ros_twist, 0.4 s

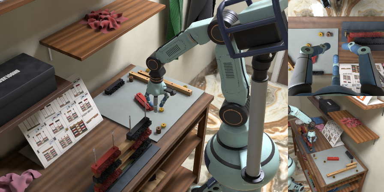R 323 -109 223, 0 1 -100, 85 52 0, 35, tips 0 -26 146, 22 13 146, -22 12 146. Base. Camera 220 1181 1289, 10 -78 -61, -99 -12 -1

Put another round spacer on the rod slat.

twist: {linear: {x: -0.024, y: -0.081, z: -0.224}, angular: {x: 0.00, y: 0.00, z: 0.00}}
gripper: {position: 0.038}
thumb: {thumb_x: 0.000, thumb_y: -0.016, thumb_z: 0.005}
index: {index_x: 0.014, index_y: 0.008, index_z: 0.007}
middle: {middle_x: -0.018, middle_y: 0.010, middle_z: 0.007}
cmd_vel: {linear: {x: 0.000, y: 0.000}, angular: {z: 0.000}}
